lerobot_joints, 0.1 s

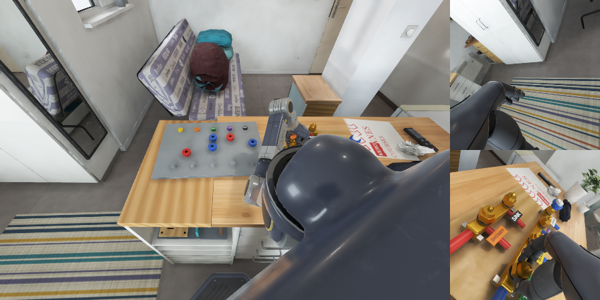R joints 46 36 16 79 -43 -94 55, 257 -663 988, 0 0 -100, -60 -80 0, 24, tips 16 28 124, 24 67 125, 6 66 125, -10 43 56, -22 42 51. L joints 89 54 -77 120 50 -82 18, 422 329 1065, 0 0 -100, -100 0 0, 96, tips 15 12 123, 21 -106 124, 4 -106 125, -13 -107 122, -28 -104 102. Torso joints 689. Base. Head -45 48. Camera 89 -56 1549, 47 -47 -74, -71 -71 0
{"right_j1.pos": 46.2, "right_j2.pos": 36.2, "right_j3.pos": 16.1, "right_j4.pos": 79.0, "right_j5.pos": -43.0, "right_j6.pos": -94.3, "right_j7.pos": 55.1, "right_grip.pos": 25, "right_thumb_x.pos": 16.0, "right_thumb_y.pos": 27.9, "right_thumb_z.pos": 124.3, "right_index_x.pos": 23.5, "right_index_y.pos": 66.8, "right_index_z.pos": 125.3, "right_middle_x.pos": 5.7, "right_middle_y.pos": 66.4, "right_middle_z.pos": 125.1, "right_ring_x.pos": -10.0, "right_ring_y.pos": 42.6, "right_ring_z.pos": 56.0, "right_little_x.pos": -22.0, "right_little_y.pos": 41.8, "right_little_z.pos": 50.9, "left_j1.pos": 89.1, "left_j2.pos": 53.9, "left_j3.pos": -77.0, "left_j4.pos": 119.8, "left_j5.pos": 50.1, "left_j6.pos": -81.6, "left_j7.pos": 17.7, "left_grip.pos": 100, "left_thumb_x.pos": 15.0, "left_thumb_y.pos": 12.0, "left_thumb_z.pos": 123.1, "left_index_x.pos": 21.1, "left_index_y.pos": -105.7, "left_index_z.pos": 124.2, "left_middle_x.pos": 4.0, "left_middle_y.pos": -106.2, "left_middle_z.pos": 125.3, "left_ring_x.pos": -12.5, "left_ring_y.pos": -106.9, "left_ring_z.pos": 121.5, "left_little_x.pos": -28.1, "left_little_y.pos": -104.4, "left_little_z.pos": 102.2, "t1.pos": 689.5, "forward.pos": 0.0, "left.pos": 0.0, "turn_left.pos": 0.0, "pan.pos": -44.9, "tilt.pos": 48.0}

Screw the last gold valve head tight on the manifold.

{"right_j1.pos": 48.4, "right_j2.pos": 32.2, "right_j3.pos": 16.0, "right_j4.pos": 85.3, "right_j5.pos": -34.4, "right_j6.pos": -88.6, "right_j7.pos": 39.6, "right_grip.pos": 27, "right_thumb_x.pos": 15.9, "right_thumb_y.pos": 27.6, "right_thumb_z.pos": 124.0, "right_index_x.pos": 23.5, "right_index_y.pos": 68.8, "right_index_z.pos": 125.3, "right_middle_x.pos": 5.7, "right_middle_y.pos": 68.4, "right_middle_z.pos": 125.1, "right_ring_x.pos": -10.1, "right_ring_y.pos": 42.8, "right_ring_z.pos": 55.9, "right_little_x.pos": -21.3, "right_little_y.pos": 41.0, "right_little_z.pos": 50.7, "left_j1.pos": 89.2, "left_j2.pos": 53.9, "left_j3.pos": -77.1, "left_j4.pos": 119.9, "left_j5.pos": 50.1, "left_j6.pos": -81.6, "left_j7.pos": 17.7, "left_grip.pos": 100, "left_thumb_x.pos": 15.0, "left_thumb_y.pos": 12.0, "left_thumb_z.pos": 123.1, "left_index_x.pos": 21.1, "left_index_y.pos": -105.7, "left_index_z.pos": 124.2, "left_middle_x.pos": 4.0, "left_middle_y.pos": -106.2, "left_middle_z.pos": 125.3, "left_ring_x.pos": -12.5, "left_ring_y.pos": -106.9, "left_ring_z.pos": 121.5, "left_little_x.pos": -28.2, "left_little_y.pos": -104.4, "left_little_z.pos": 102.2, "t1.pos": 689.5, "forward.pos": 0.0, "left.pos": 0.0, "turn_left.pos": 0.0, "pan.pos": -44.9, "tilt.pos": 47.9}
